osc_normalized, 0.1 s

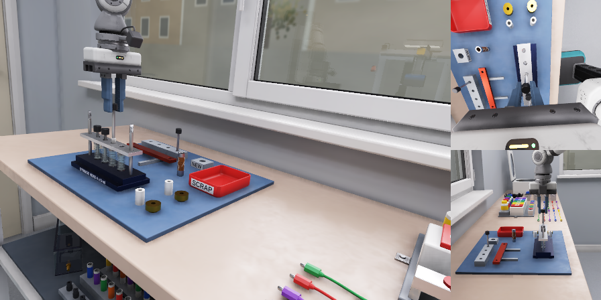R 450 -248 181, 1 0 -100, -100 2 -1, 17. Base. Camera 68 -847 284, 78 57 -26, 61 -79 10

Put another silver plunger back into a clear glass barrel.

[-0.002, 0.002, -0.076, 0.000, 0.000, 0.000, 0.80, 0.000, 0.000, 0.000]
